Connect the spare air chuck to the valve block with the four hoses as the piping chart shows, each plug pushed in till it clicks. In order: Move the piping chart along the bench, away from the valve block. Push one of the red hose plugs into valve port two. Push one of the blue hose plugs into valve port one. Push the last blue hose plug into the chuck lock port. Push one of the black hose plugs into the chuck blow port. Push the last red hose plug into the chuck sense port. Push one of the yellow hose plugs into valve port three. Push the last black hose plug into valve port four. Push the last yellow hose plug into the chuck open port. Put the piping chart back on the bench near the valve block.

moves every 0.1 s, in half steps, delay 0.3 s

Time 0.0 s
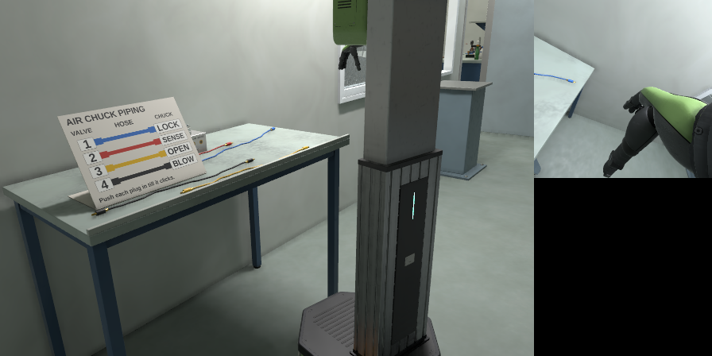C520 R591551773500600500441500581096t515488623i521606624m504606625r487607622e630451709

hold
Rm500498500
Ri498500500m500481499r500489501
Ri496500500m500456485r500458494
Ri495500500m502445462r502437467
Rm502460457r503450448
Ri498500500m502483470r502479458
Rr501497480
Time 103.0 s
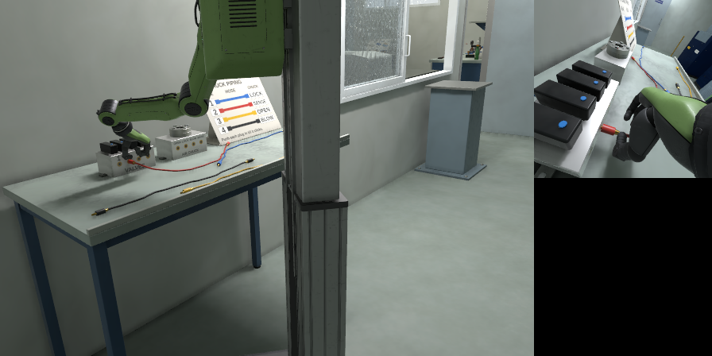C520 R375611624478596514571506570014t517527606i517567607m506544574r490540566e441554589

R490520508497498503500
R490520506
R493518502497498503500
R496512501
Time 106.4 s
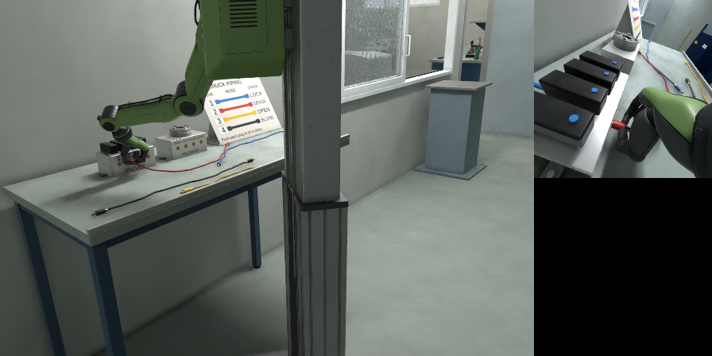C520 R372617626474596511570511571002t517533607i519556609m506545563r490542557e437553587

R497504503500500500500
hold
hold
hold
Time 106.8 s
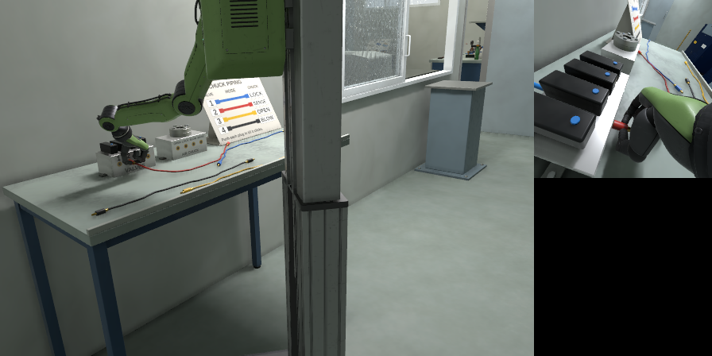C520 R372617626474596511570511570002t515533607i518556609m506545563r490543556e436553587

hold
hold
R500502502
hold
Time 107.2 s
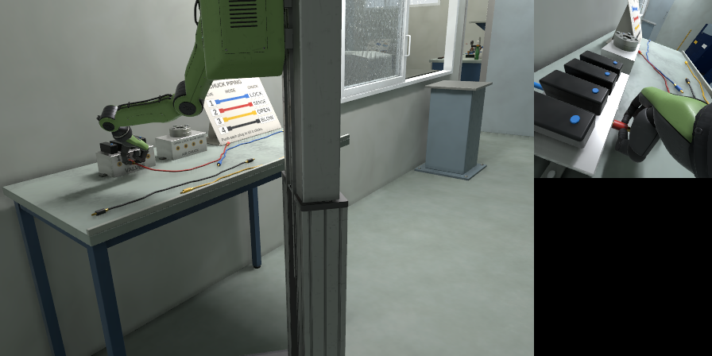C520 R372617626474596511570511571002t516533607i519556609m506545563r490543556e437553587

hold
hold
hold
R500500500
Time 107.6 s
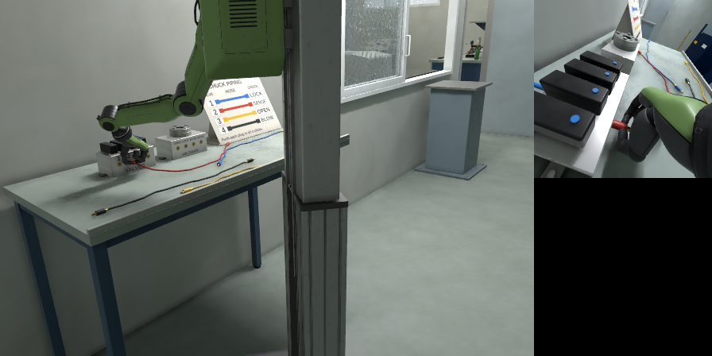C520 R372617626474596511570511571002t516534607i519556609m506545563r490543556e437553587

hold
hold
hold
R500500500
hold
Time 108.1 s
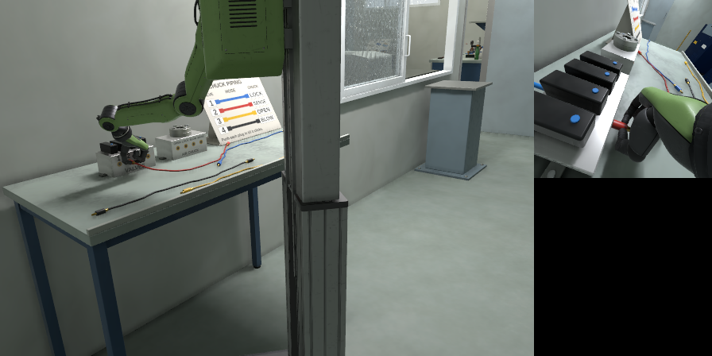C520 R372617626474596511570511571002t517534607i519556609m506545563r490543556e437553587

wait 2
Rt502516490i504482488
Rt500506497i501493497
Rt500499500i500501500
Rt500498500i500502500
Rt500496500i500503500
Rt500496500i499503500
Rt500494500i499508499m500499505r500498504
Rt501497499i500506498m500498507r500499505
Rt501501499i500503499m500498507r500499505
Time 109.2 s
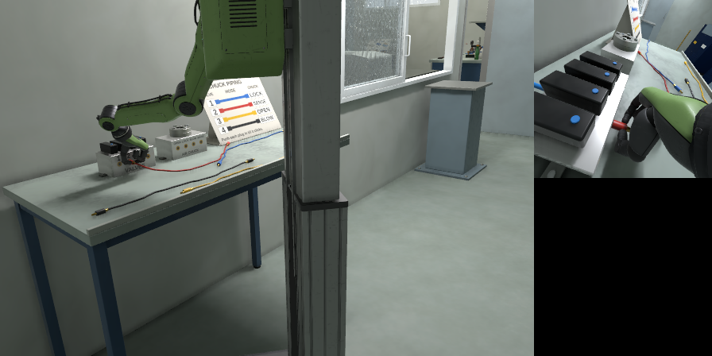C520 R372616626474596511570511570005t516532607i518558609m506545563r490543556e437553587

Rm500500506r500499506
R500498498r500499505
R505486497502498499500m500501503r500499504
R516476502505494497500
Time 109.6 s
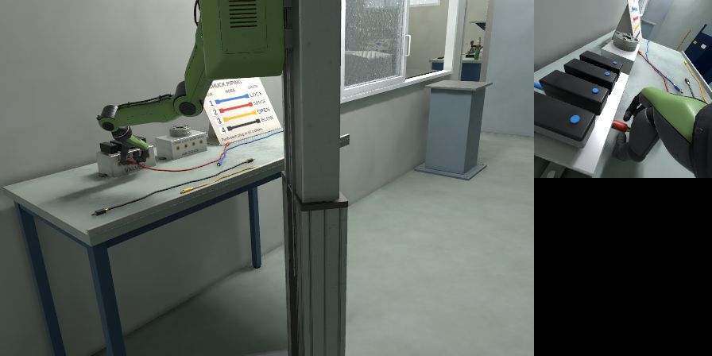C520 R372617626474596511570511570013t517526607i518565608m506543569r490542560e437553587

R540478522513478497500
R565492543521462497500t500498500i500502499
R572510557522448501500
R567522560520442503500
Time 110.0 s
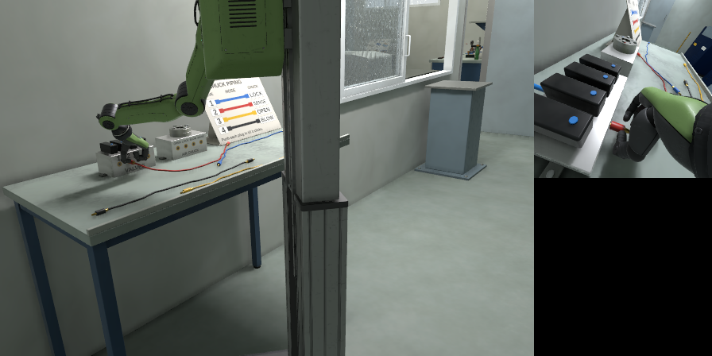C520 R373614626475596512569509572011t517529606i518565608m506544574r490540566e439554588

R562530557516438504500
R561528552512438503500
R565522543506438500500
R571514536501438496500
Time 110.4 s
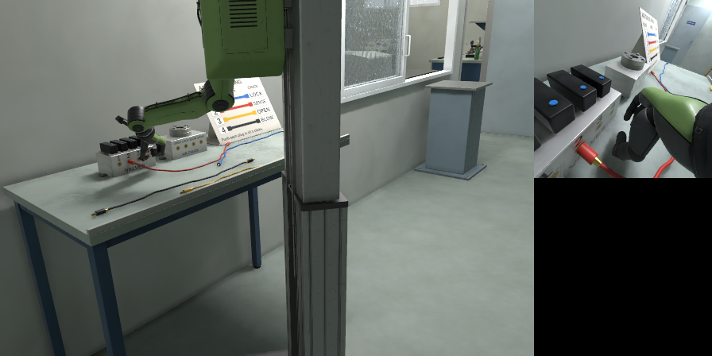C520 R386615636470594517542497591013t517527606i518567607m506544574r490540566e461552601

R576508527496438491500
R576504519491438485500
R573500512488440483500
R568500509483444479500
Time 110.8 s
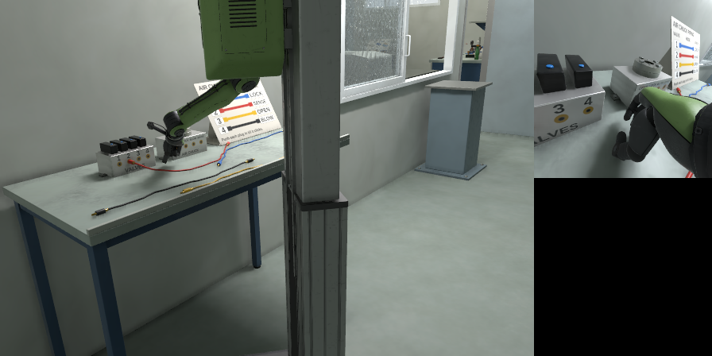C520 R399620646465593507499492600014t517527606i518567607m506544574r490540566e479537614

R556500506475448484500
R544500505469450492500
R542498506469450500500
R550496506473450510500
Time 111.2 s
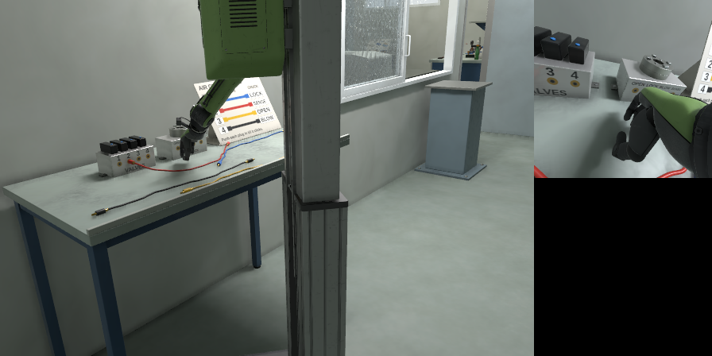C520 R415620648477596487457502590014t517527606i518567607m506544574r490540566e482516624

R568496509482446514500
R587496507494442517500
R601496507504442517500
R606494506511446515500
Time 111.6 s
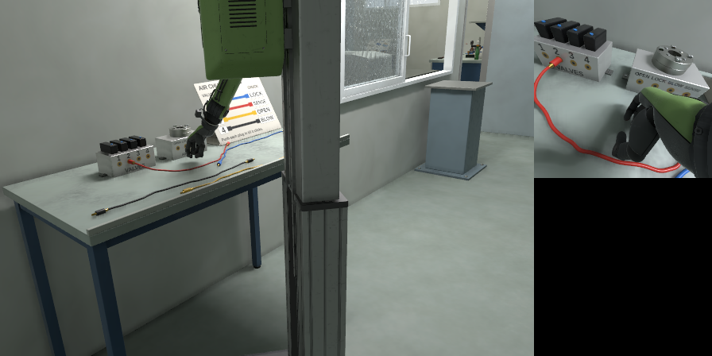C520 R425620649488592462428519567014t517527606i518567607m506544574r490540566e482513625

R587494505512460511500
R561496503509474504500
R529498501504488501500
hold
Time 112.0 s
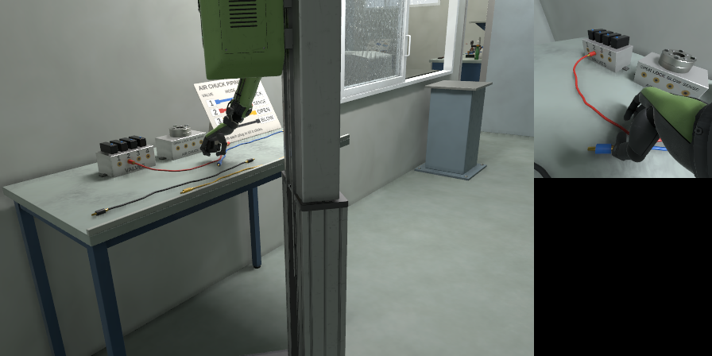C520 R444619651494591459406509534014t517527606i518567607m506544574r490540566e489520622

hold
hold
hold
hold
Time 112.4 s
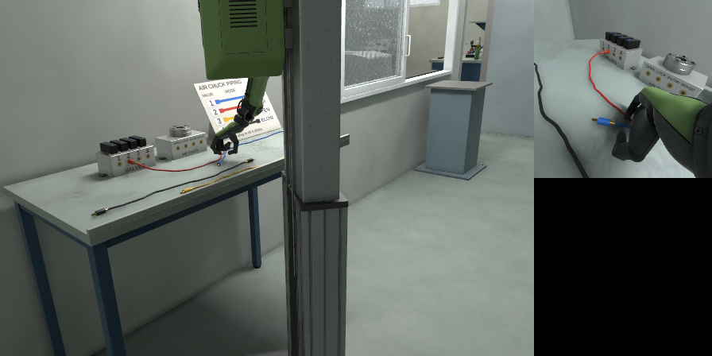C520 R453619652496593462403505523014t517527606i518567607m506544574r490540566e492521621

hold
R499500498
hold
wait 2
B496500505
